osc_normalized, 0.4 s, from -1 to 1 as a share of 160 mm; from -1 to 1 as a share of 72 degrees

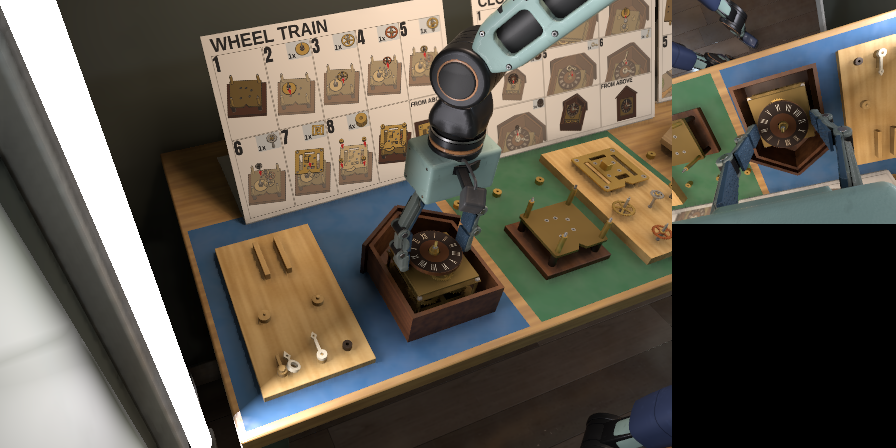R 484 -16 948, -1 0 -100, 65 76 -1, 88. Camera 381 502 1511, 31 -63 -72, -89 -46 2

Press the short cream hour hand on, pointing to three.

[0.020, 0.036, 0.166, 0.001, 0.000, 0.003, -0.27]
